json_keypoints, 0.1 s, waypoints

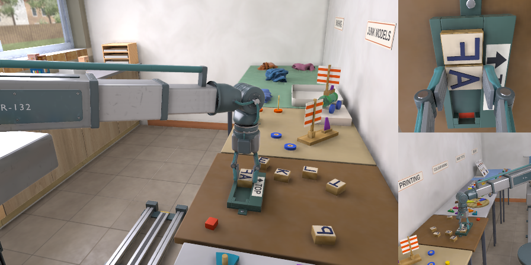R 573 439 721, 1 0 -100, 100 0 1, 40. Camera 664 -314 1152, -26 89 -36, 96 27 -4
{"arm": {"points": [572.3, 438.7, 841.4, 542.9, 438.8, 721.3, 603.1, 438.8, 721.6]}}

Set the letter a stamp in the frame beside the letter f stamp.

{"arm": {"points": [572.9, 437.7, 840.3, 536.9, 438.8, 720.2, 609.3, 438.8, 720.4]}}
